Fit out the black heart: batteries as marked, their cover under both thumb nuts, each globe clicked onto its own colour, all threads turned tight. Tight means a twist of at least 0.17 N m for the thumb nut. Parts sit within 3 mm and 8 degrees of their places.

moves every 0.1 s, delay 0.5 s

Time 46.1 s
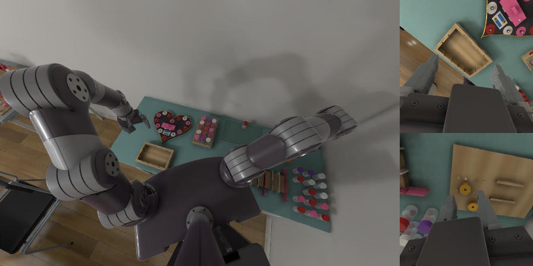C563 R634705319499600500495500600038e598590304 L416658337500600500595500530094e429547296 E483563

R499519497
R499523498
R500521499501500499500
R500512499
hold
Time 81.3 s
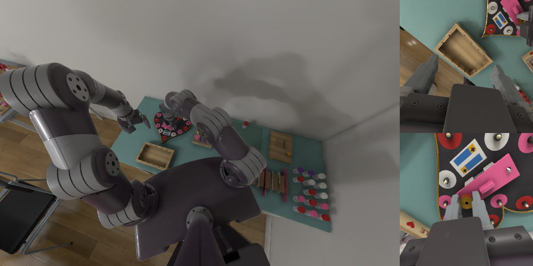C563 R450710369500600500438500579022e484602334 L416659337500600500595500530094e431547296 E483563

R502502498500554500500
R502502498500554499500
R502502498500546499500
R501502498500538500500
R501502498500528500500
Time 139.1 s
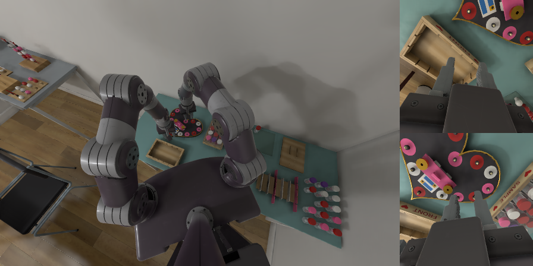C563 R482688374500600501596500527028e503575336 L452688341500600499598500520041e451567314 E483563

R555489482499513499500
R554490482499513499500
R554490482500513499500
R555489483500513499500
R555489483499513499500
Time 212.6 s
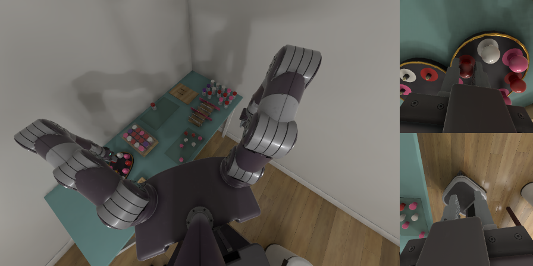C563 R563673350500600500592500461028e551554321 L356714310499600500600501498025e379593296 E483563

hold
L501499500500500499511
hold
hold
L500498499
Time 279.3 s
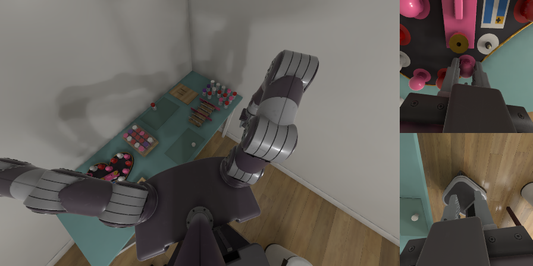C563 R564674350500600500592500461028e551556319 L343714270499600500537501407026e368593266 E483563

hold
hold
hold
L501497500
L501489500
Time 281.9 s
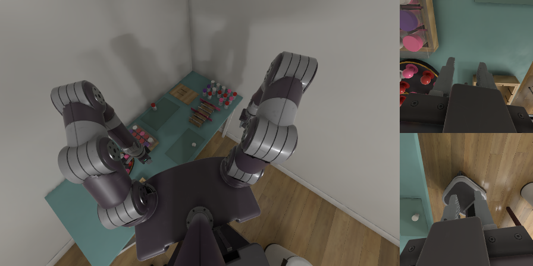C563 R564674350500600500592500461028e551556318 L423697307499600500571501430041e423570312 E483563

L563501530501491499500
L561504530501491500500
L552512524500492499500
L540520517500494499500
L523523509501496499500
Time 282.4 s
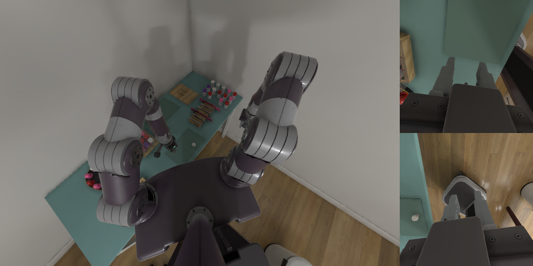C563 R564674350500600500592500461028e551556318 L456697323500600499582500443041e456571316 E483563

L509521503
L501513500
hold
hold
hold
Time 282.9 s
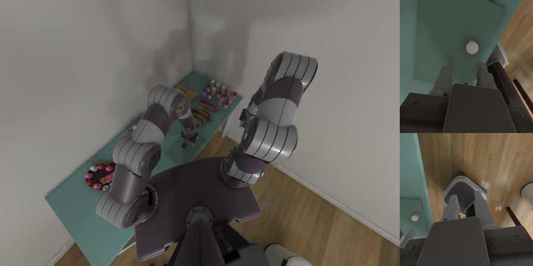C563 R563674350500600500592500461028e550556318 L484702337499600499589501455041e475580316 E483563

hold
hold
hold
hold
L499510499500499500500
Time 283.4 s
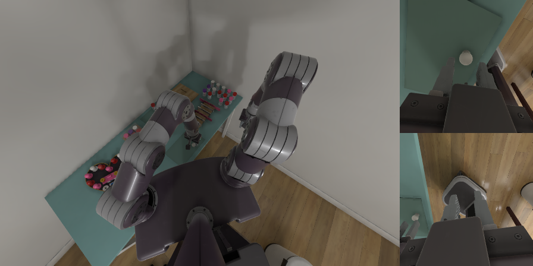C563 R564674350500600500592500461028e551556318 L487708338500600500590500457041e478585317 E483563

L498520499
L498523499
L499520500500500499500
L500512499
hold
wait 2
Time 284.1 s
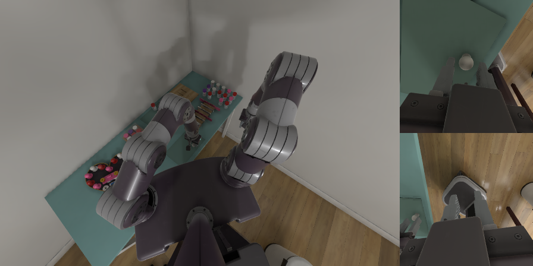C563 R564674350500600500592500461028e551556318 L486714338499600500591500458041e478589318 E483563

L499499499500500500460
hold
hold
hold
hold
hold
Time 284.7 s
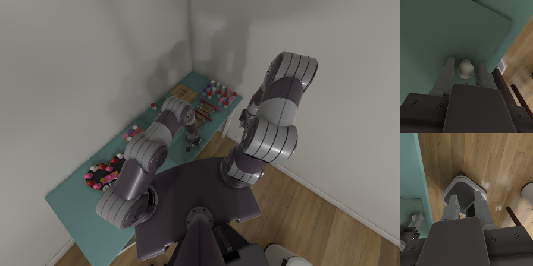C563 R564674350500600500592500461028e551556318 L486718338500600500591500458041e478595319 E483563

L500488499
L499476499
L494464496500498500500
L486458492500495500500
L470462483500492500500
L454472474499489501500
L443485469499488501500
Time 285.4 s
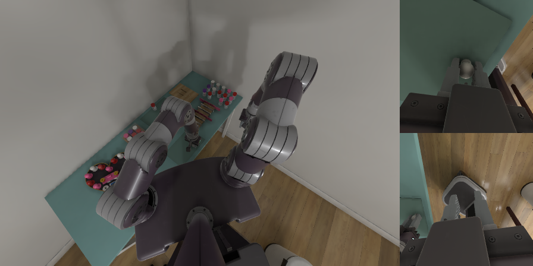C563 R564674350500600500592500461028e551556318 L486717338500600500591500458026e478593319 E483563

L438494467500487501500
L436498465500487500500
L437499465499487500500
L437500465499487501500
L438500466500487501500
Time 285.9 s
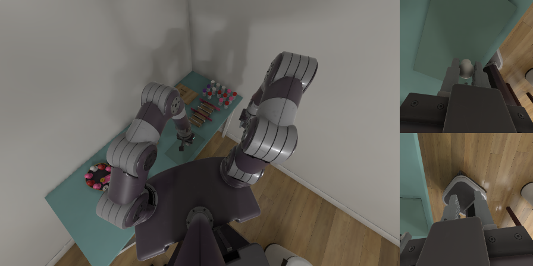C563 R563674350500600500592500461028e550556318 L475698332501600500595500468026e469574315 E483563

L437500465500487501500
L437500465500487502500
L437500465500487502500
L437500465499487502500
L437500465499487501500
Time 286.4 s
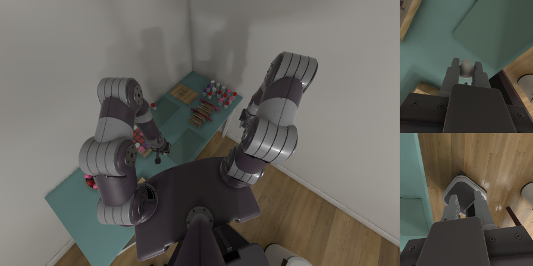C563 R564674350500600500592500461028e551556318 L442697314501600500600499491026e442570315 E483563

L437500465499487501500
L438500466499487501500
L438500467499487502500
L438501466499487501500
L439502467500488501500
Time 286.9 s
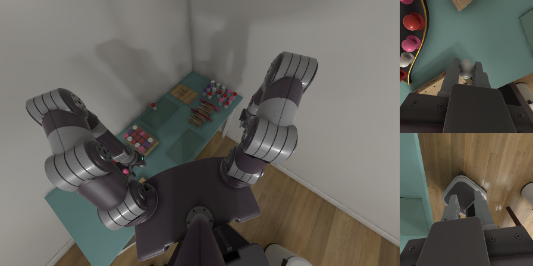C563 R564674350500600500592500461028e551556318 L410697296501600501599499514026e406570301 E483563

L445508470500489501500
L453514473500490501500
L470518482500492501500
L486518491500495501500
L496512497
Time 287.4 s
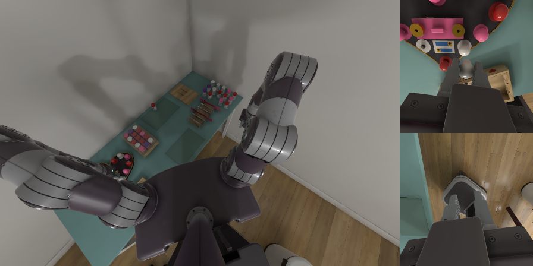C563 R564674350500600500592500461028e551556318 L376697278500600500593500537026e384571276 E483563

hold
hold
hold
hold
hold
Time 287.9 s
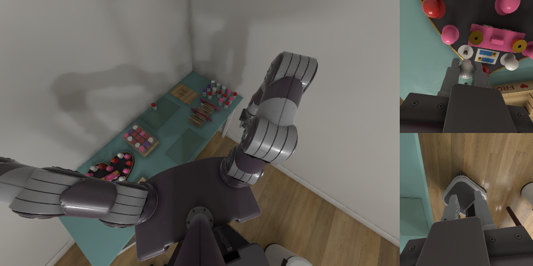C563 R564674350500600500592500461028e552556318 L357704267500600500586500551026e375580264 E483563

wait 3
L501507500
L501514500
L501516500
L500513500
L501511500
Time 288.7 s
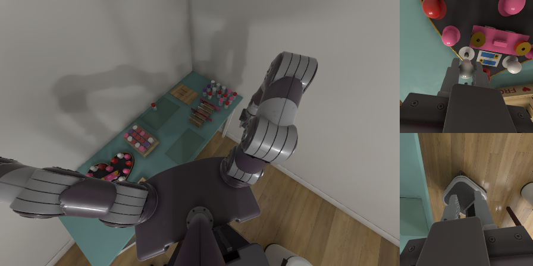C563 R564674350500600500592500461028e552556318 L356706267500600500586500552026e374581264 E483563

L501510500
L501510499
L501509499
L501508499
L501510499
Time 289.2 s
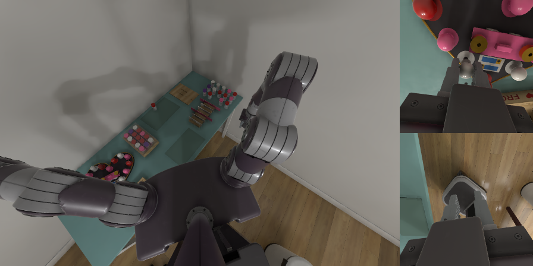C563 R564674350500600500592500461028e552556318 L357712267500600500586500551026e373587265 E483563

L501511499
L501510499
L501504499
L501499499
L501498499
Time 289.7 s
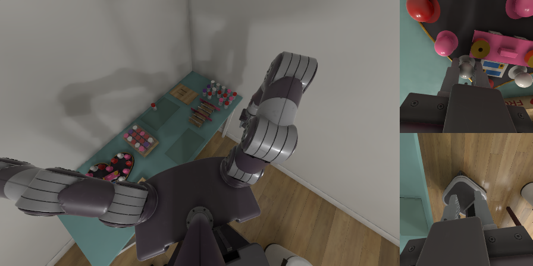C563 R564674350500600500592500461028e551556318 L355715267499600500586500551026e371591265 E483563

hold
hold
L501498500500500499511
hold
L501498499
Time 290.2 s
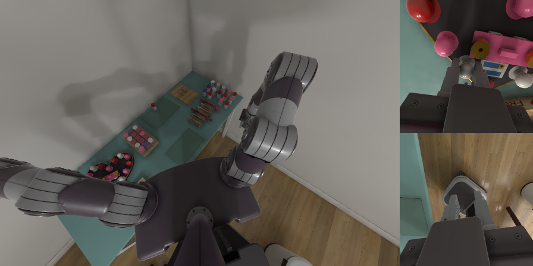C563 R564674350500600500592500461028e551556318 L356715267499600500586500552026e372590265 E483563

hold
L501498499
L501491500
L501481500
L501468500
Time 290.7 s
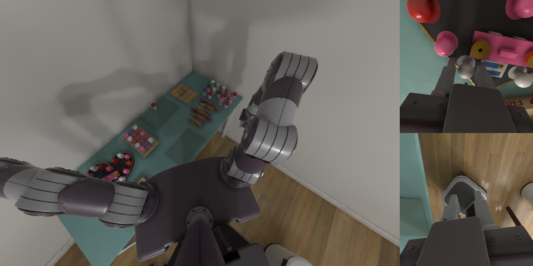C563 R564674350500600500592500461028e551556318 L356715267500600500586500551037e372590265 E483563

L503459499500500500540
L508454499500500500540
L514452498500500500540
L520452498500500500522
L523455497
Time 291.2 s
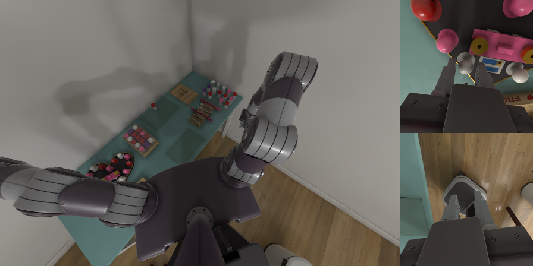C563 R564674350500600500592500461028e552556318 L357711267500600500586500552037e373586265 E483563

L524459497
L523462498
L518470498
L512480498
L506490499
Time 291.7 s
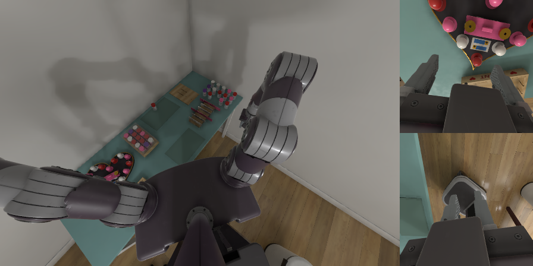C563 R564674350500600500592500461028e552556318 L362687267499600500586501552094e384564263 E483563

hold
hold
hold
hold
hold
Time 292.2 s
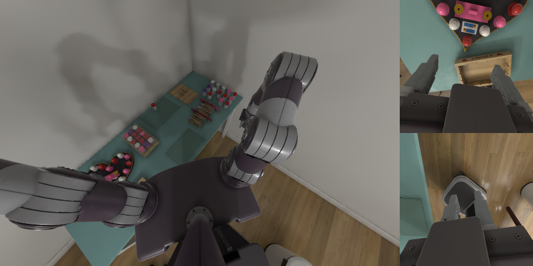C563 R564674350500600500592500461028e551556318 L371670266499600500586501552094e397548261 E483563

hold
hold
hold
hold
hold
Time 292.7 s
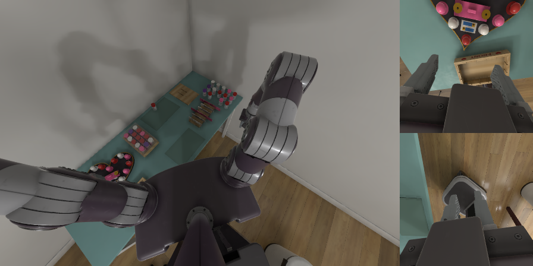C563 R564674350500600500592500461028e551556318 L372669266500600500586500552094e398548261 E483563

hold
hold
hold
hold
hold
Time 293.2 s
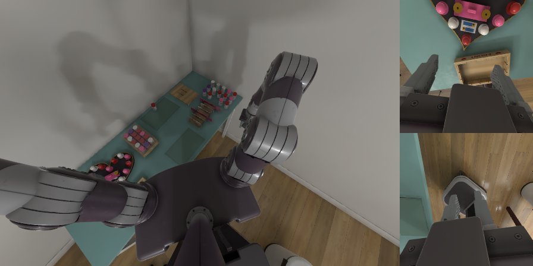C563 R564674350500600500592500461028e551556318 L372669266500600500586500552094e398548261 E483563

done
